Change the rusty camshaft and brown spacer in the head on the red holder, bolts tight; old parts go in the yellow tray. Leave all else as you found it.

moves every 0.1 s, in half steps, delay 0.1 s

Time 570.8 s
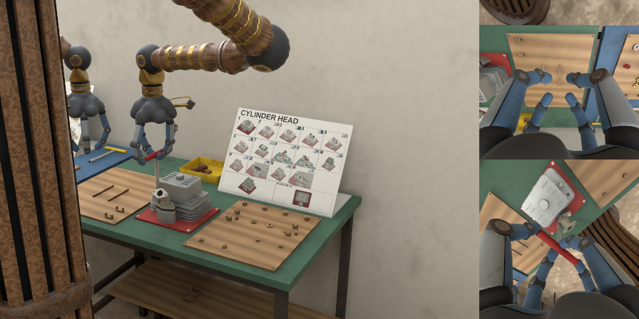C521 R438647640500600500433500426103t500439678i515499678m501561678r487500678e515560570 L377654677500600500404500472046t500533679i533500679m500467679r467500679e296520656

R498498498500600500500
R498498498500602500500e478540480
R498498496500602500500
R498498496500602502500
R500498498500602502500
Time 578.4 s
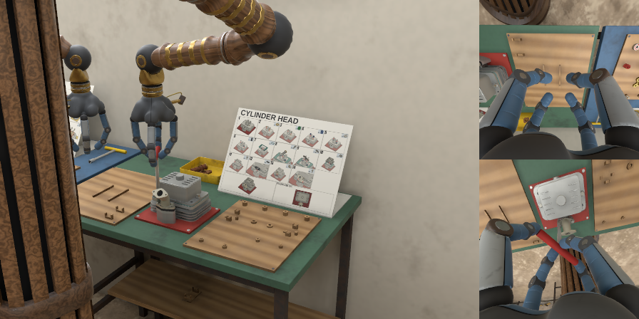C521 R438647640499600500484500401103t500439678i515499678m500561678r487500678e517554574 L377654677500600500404500472046t500533679i533500679m500467679r467500679e296520656

R498498498500602498500
R498498498500602500500
R500500496500600500500e484542480
R500500496500600500500
R500498498500602500500
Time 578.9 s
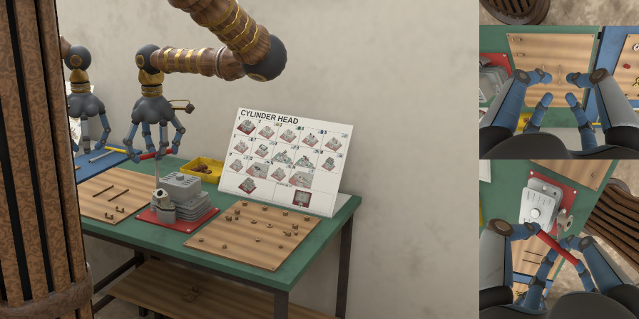C521 R438647640500600500409500458103t500439678i515499678m500561678r487500678e513565567 L377654676500600500404500472046t500533679i533500679m500467679r467500679e296520656

R500498498500602500500e474540478
R498500496500604500500
R498500496500606500500
R500498498500606500500e468540478
R500498498500606500500
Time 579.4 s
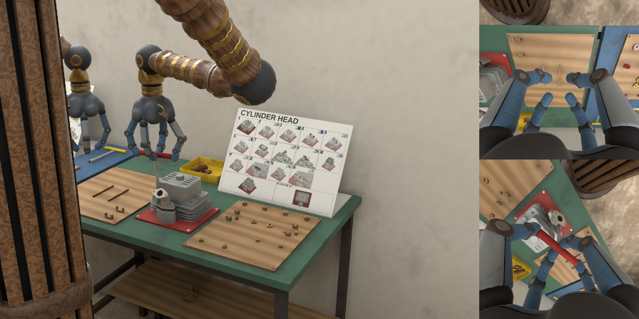C521 R438647640500600499416500554103t500439678i515499678m500561678r487500678e505578560 L377654676500600500404500472046t500533679i533500679m500467679r467500679e296520656

R500500496502606500500
R500498496502604498500e462534477
R500498496500604498500
R502500498500606500500
R500498496502606500500e462528481
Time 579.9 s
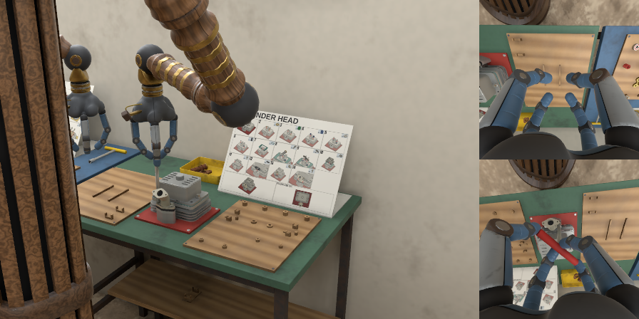C521 R438647640500600499503501600103t500439678i515499678m500561678r487500678e494588552 L377654676500600500404500472046t500533679i533500679m500467679r467500679e296520656

R500498494502606498500
R500498496500606498500
R500498496500606498500e462518489
R500498496502606498500
R500498496502604498500
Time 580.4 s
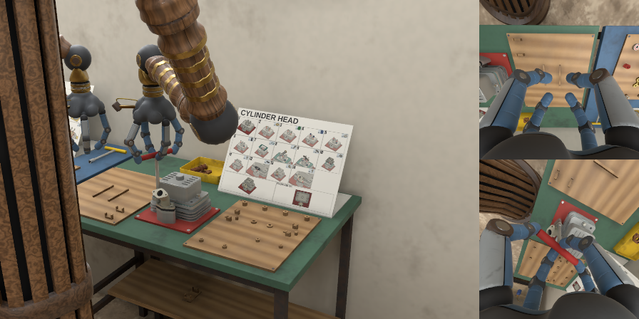C521 R438647640500600499587500549103t500439678i515499678m500561678r487500678e483595547 L377654676500600500404500472046t500533679i533500679m500467679r467500679e296520657

R500498494500602500500e470510492
R500498496502600498500
R500498496502600498500
R498498496500576498500
R500496496500528498500
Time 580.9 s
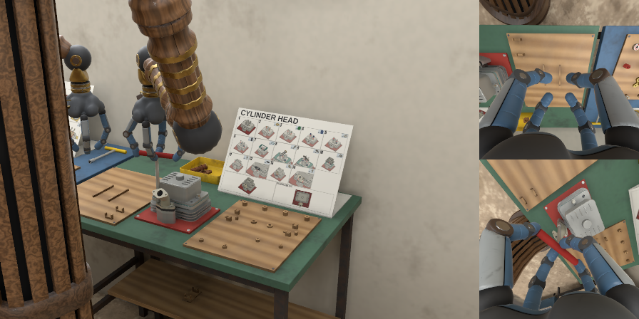C521 R438647640499600500590500456103t500439678i515499678m500561678r487500678e475598544 L377654676500600500404500472046t500533679i533500679m500467679r467500679e296520657

R500494496500494498500
R500488496
R500486496500478500500
R500488498500440500500e522488516
R500492498500410500500e532484520
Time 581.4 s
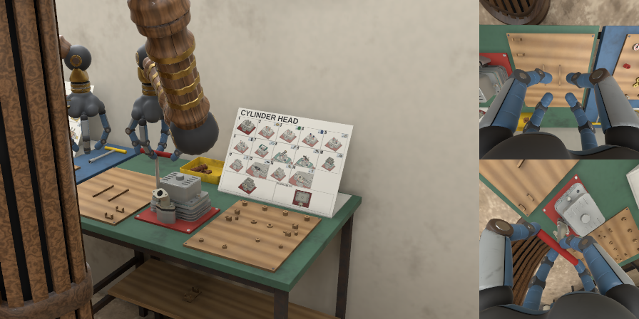C521 R438645639500600499594500465103t500439678i515499678m500561678r487500678e477597545 L377654676500600500404500472046t500533679i533500679m500467679r467500679e296520657

R502496500500398500500e534482519
R500498498500396500500
R500496498500396500500
R500498498500396502500e540478523
R500496498500396502500
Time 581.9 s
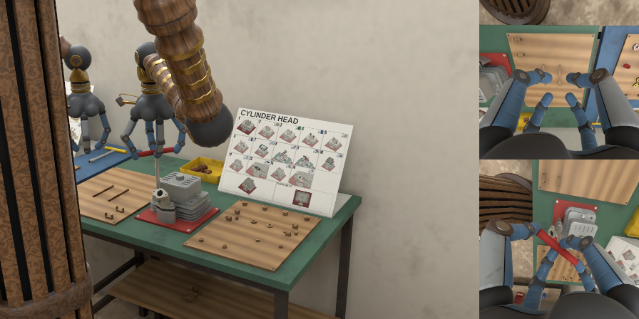C521 R438645640501600500581499559103t500439678i515499678m500561678r487500678e487593549 L377654677500600500404500472046t500533679i533500679m500467679r467500679e296520657

R502496498498396500500
R500496498498396500500e538466529
R500498498500396502500
R498498498500396502500e540464529
R498496496498396500500
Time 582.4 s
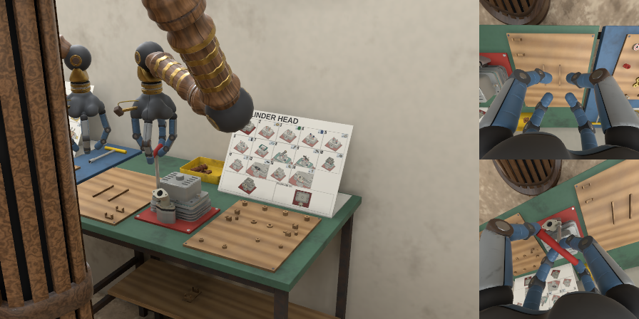C521 R438645640500600500492500600103t500439678i515499678m500561678r487500678e498585555 L377654677500600500404500472046t500533679i533500679m500467679r467500679e296520656

R500496496498396500500
R500496498500396502500e534456531
R500496498500396502500
R500496496498396500500
R500498494498396500500e527454534
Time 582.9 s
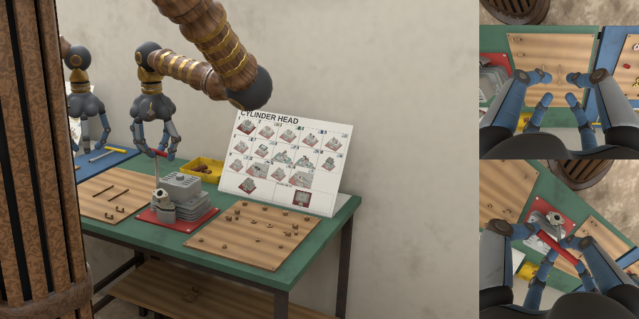C521 R438645640500600500411500546103t500439678i515499678m500561678r487500678e508573562 L377654677500600500404500472046t500533679i533500679m500467679r467500679e296520656

R498496496500396502500
R500496496500396502500
R500496496500396500500e518450532
R500496496500398500500
R500496496498400500500
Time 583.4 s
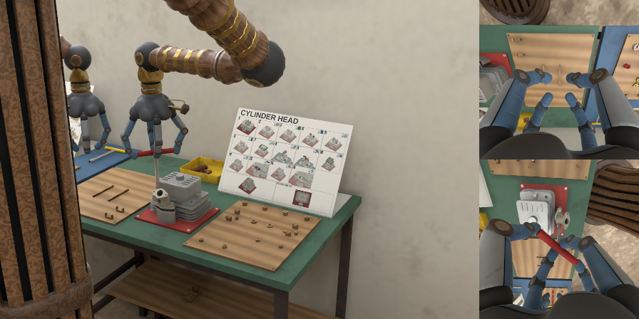C521 R438645640501600500414501449103t500439678i515499678m500561678r487500678e515561570 L377654676500600500404500472046t500533679i533500679m500467679r467500679e296520656

R500498496498402500500
R500498496500402502500e508456526
R500496496500402502500
R502496496500408500500
R502500496500444500500
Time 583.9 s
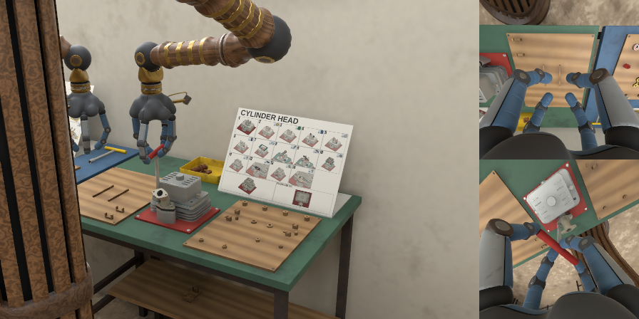C521 R438645640500600500491500400103t500439678i515499678m500561678r487500678e517549576 L377654677500600500404500472046t500533679i533500679m500467679r467500679e296520656

R500502498500482500500
R500506496
R500508496500502502500
hold
hold
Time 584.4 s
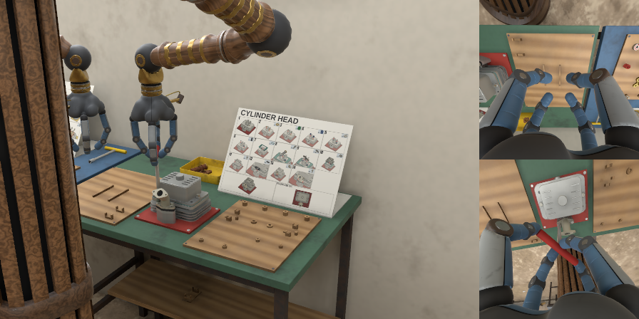C521 R438647640500600500507500400103t500439678i515499678m500561678r487500678e517550576 L377654676500600500404500472046t500533679i533500679m500467679r467500679e296520656

Rt500530491i466499475m500459487
hold
R500498496500506500500
R500498496500542500500
R498498496500582500500e490528488
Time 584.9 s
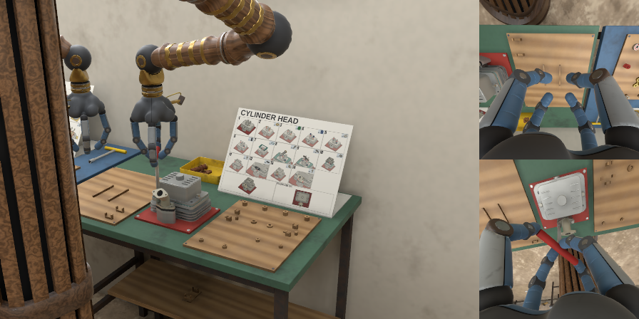C521 R438647640500600500493500400103t500439678i515499678m500561678r487500678e517552575 L377654677500600500404500472046t500533679i533500679m500467679r467500679e296520656

R498498496500600500500
R500498498500602498500
R500498496498600498500
R498498496500600500500e482540480
R498498498500600500500
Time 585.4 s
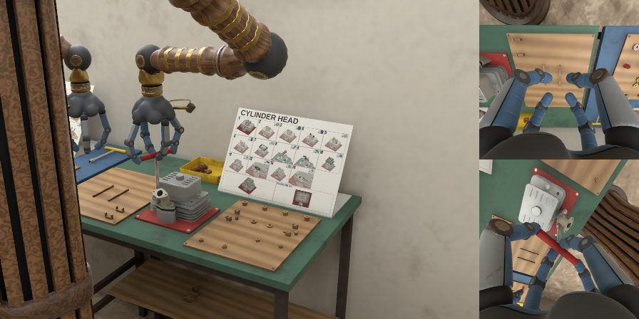C521 R438647640500600500414500449103t500439678i515499678m500561678r487500678e514563569 L377654676500600500404500472046t500533679i533500679m500467679r467500679e296520656

R500498498500600500500
R500498498500602500500
R498498496500606500500e472540478
R498498496500606500500
R500498498500606500500
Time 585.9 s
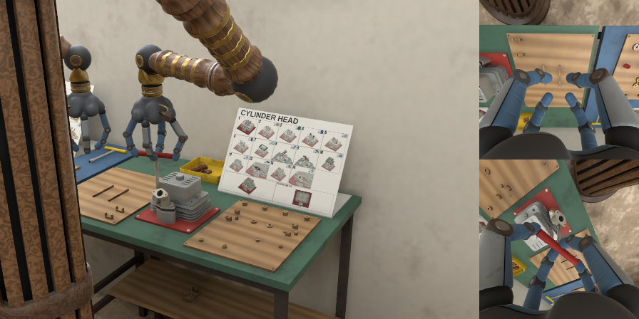C521 R438647640500600500411500545103t500439678i515499678m500561678r487500678e507575561 L377654676500600500404500472046t500533679i533500679m500467679r467500679e296520656

R500498498500606500500
R500498496500606498500e464536479
R500498496502604498500
R500500498502604498500
R500500496500606500500e460528481
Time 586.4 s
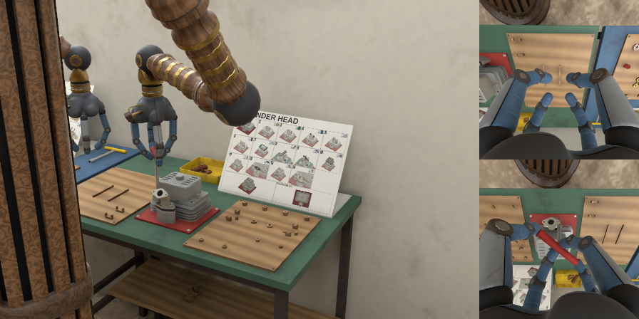C521 R438647640500600499492501600103t500439678i515499678m500561678r487500678e496587554 L377654676500600500404500472046t500533679i533500679m500467679r467500679e296520656

R500498496500606500500
R502498496500606498500
R500498494500606498500e462522485
R498498494502606498500
R498500496500604498500
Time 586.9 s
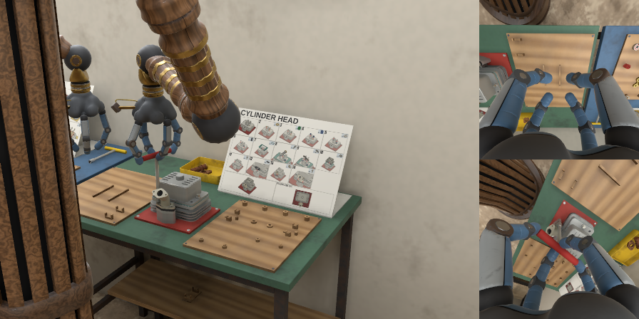C521 R438647640500600500582500558103t500439678i515499678m500561678r487500678e485594548 L377654677500600500404500472046t500533679i533500679m500467679r467500679e296520656

R500498496500604500500e468512492
R500498496502602498500
R500498496502600498500
R500498496500600500500
R500498496500578500500
